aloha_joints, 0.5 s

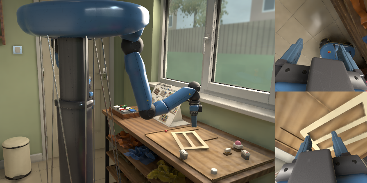R joints 48 9 109 0 -113 38, 356 -523 108, 7 -7 -100, -100 -7 -6, 55. L joints 16 20 87 0 -108 -16, 535 350 76, 0 0 -100, 0 -100 0, 94. Torso joints 681. Base. Camera -1010 -646 548, 92 34 -18, 34 -94 2
[0.287, 0.355, 1.526, 0.001, -1.882, -0.287, 1.00, 0.842, 0.160, 1.902, 0.007, -1.965, 0.667, 0.59, 0.681, 0.000, 0.000, 0.000]

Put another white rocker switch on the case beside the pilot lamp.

[0.287, 0.355, 1.526, 0.000, -1.882, -0.287, 1.00, 1.094, 0.323, 1.674, -0.001, -1.942, 0.259, 0.59, 0.681, 0.000, 0.000, 0.000]
